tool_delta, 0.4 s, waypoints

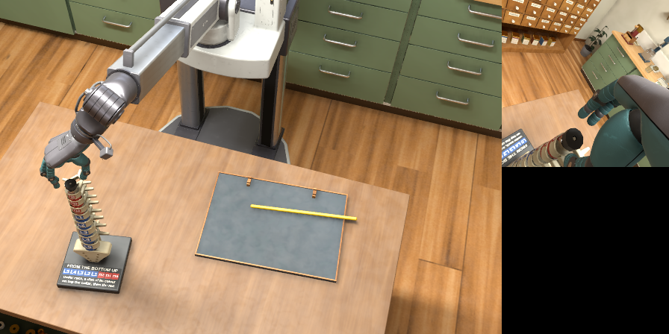R -387 1220 868, -1 100 -1, -96 -1 -28, 46, tips 14 17 122, 24 78 123, 6 78 123, -9 32 78, -18 32 70. Base. Camera 1615, 2 80 60, 100 -3 0

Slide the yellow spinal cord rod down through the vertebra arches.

R497498489500500500501t500500500i500500500m500501500r500500499l500500501 B500500500
